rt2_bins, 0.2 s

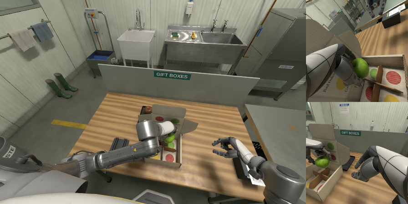R 427 -223 206, 12 59 -79, 97 9 22, 6, tips 16 35 135, 17 66 136, 7 47 80, -11 44 71. L 462 9 152, 15 -5 -99, -70 70 -14, 45, tips 12 -8 134, 17 -91 136, 7 -48 68, -11 -47 60. Camera 131 17 779, 66 17 -73, 24 -97 0

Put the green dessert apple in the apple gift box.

0 128 128 128 128 128 128 241 128 128 128 128 128 128 128 128 128 128 128 128 133 112 126 130 129 125 181 128 128 127 128 128 128 128 128 128 128 128 128
